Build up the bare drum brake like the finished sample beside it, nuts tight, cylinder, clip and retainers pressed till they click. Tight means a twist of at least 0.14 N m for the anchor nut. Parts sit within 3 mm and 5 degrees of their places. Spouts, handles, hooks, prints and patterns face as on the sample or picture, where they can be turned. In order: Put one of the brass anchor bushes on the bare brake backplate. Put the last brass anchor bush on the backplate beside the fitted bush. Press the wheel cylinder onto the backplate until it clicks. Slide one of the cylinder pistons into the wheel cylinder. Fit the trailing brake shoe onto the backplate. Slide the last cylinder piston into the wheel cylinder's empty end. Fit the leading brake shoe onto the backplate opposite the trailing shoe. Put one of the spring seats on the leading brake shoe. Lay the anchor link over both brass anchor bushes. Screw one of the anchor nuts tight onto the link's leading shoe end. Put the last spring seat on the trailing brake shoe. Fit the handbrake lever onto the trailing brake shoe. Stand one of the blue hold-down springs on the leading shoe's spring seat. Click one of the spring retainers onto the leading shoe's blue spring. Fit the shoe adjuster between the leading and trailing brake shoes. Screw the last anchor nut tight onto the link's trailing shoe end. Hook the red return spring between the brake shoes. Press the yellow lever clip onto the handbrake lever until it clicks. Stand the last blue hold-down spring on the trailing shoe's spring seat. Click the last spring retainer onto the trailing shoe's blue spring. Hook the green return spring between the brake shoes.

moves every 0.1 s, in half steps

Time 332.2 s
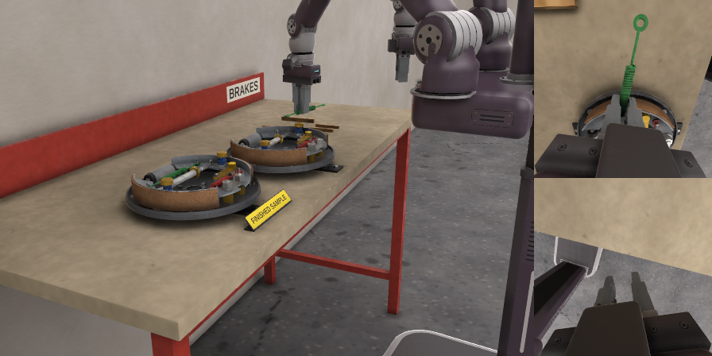C519 R603566672500600500502500600028e624453634 L520579620500600500579500438012e552475579

L426496411500486500500
L424500408498486502500
L424506408498484502500
L428510411500484500500
L435516419500486500500
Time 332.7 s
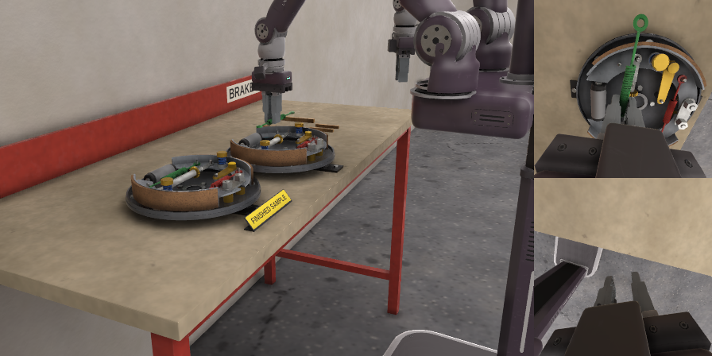C519 R603566672500600500502500600028e624453634 L500580597500600501586500450012e541474566

L444522432498488502500
L464526454498492502500
L482528476
L493518491
hold
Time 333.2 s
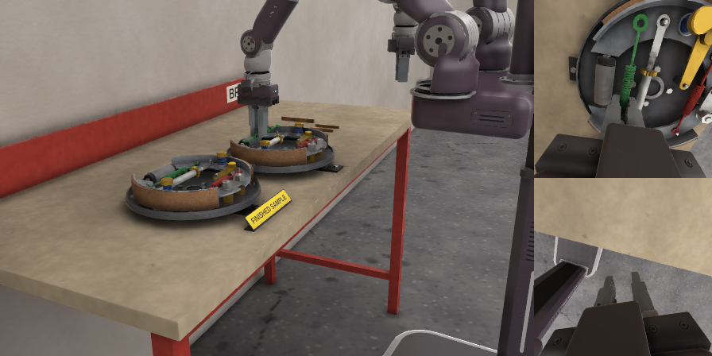C519 R603566672500600500502500600028e624453634 L493587589500600500589500454012e534479562

hold
hold
L502500496
L501504494
L501504494
hold
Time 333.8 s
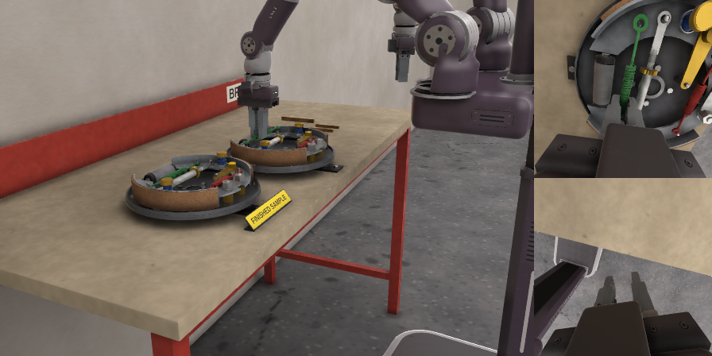C519 R603566672500600500502500600028e624453634 L493587588500600500589500454012e534479562

L502502498
L502506498
L502508498
L500508498
L500508498
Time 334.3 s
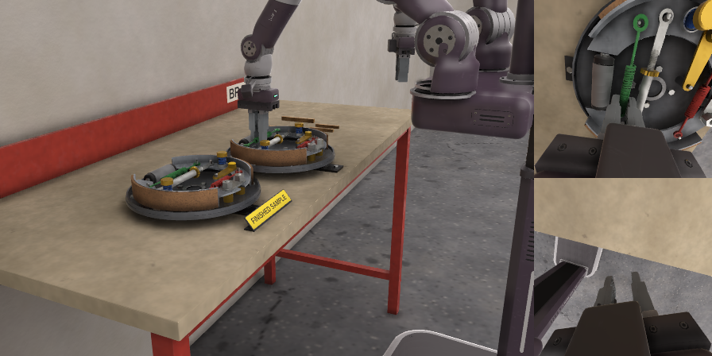C519 R603566672500600500502500600028e624453634 L493589588500600500589500454012e533480562

L502510498
L502510498
L502508498
L502504498498500500510
L500502498498500500504
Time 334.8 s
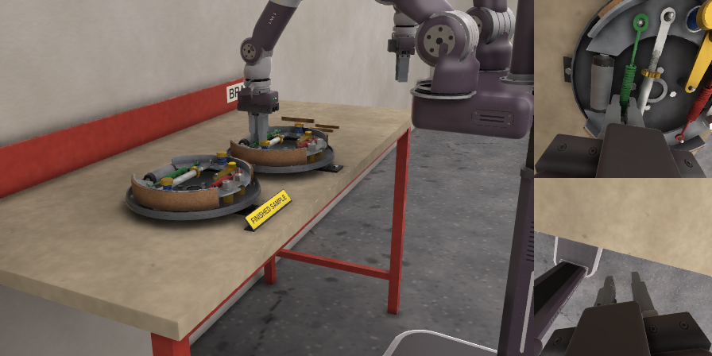C519 R603566672500600500502500600028e624453634 L493591588501600501589500454020e532481562

hold
hold
hold
hold
hold
